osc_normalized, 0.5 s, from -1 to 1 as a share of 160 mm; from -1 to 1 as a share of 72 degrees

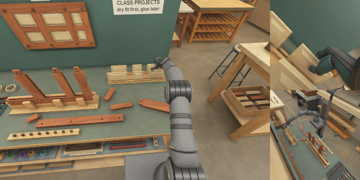R 755 -73 920, 34 -1 -94, 94 -1 34, 11, tips 13 28 104, 20 51 105, 5 52 105. Base. Head -5 48. Camera 19 152 1493, 67 -6 -74, -9 -100 0

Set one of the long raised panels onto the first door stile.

[-0.188, 0.164, 0.517, 0.030, 0.027, 0.050, 1.00, 0.000, 0.000, 0.000, 0.000, 0.000, 0.000, 0.000, 0.000, 0.000, 0.000, 0.000, 0.000, 0.000, 0.000]
